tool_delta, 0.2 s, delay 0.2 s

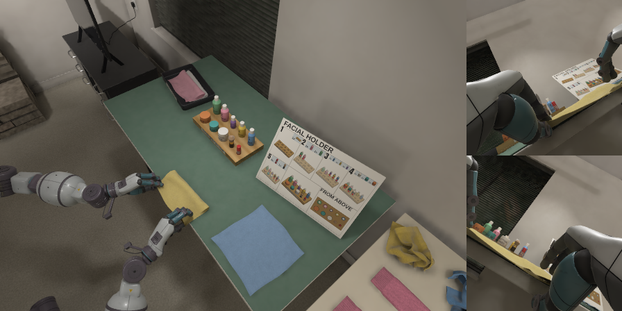R -208 1051 476, 58 53 63, 35 -85 39, 49, tips 21 23 153, 30 93 155, 6 92 155. L -335 1039 630, 80 53 29, -50 85 -17, 0, tips 21 -50 154, 28 -67 156, 6 -60 154. Base. Camera 1054, -1 80 60, 100 1 0

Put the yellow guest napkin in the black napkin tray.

R505505507500500500491t500504500i500495499m500497500 L489502497500502501501t503473489i501519492m500506497 B500500500
